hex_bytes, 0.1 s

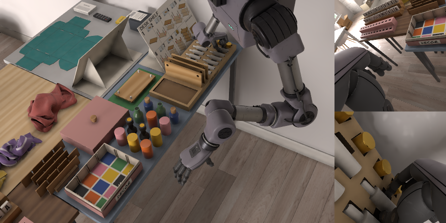R 187 1333 1634, 37 90 -21, 58 -5 81, 8, tips 15 31 124, 22 64 125, 5 44 68, -11 40 60, -27 37 54. L -7 1055 671, 8 100 -5, 97 -7 23, 96, tips 15 12 123, 26 -105 124, 5 -106 125, -16 -106 122, -40 -102 103. Base. Camera 1377, -7 75 66, 100 9 0

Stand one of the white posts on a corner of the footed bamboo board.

7DA7F676B8198217FBFFF8047E880080081A8008008007F48008007F480080B7F0800800800800800800000800800800800800800800800800800800800800800800800800800
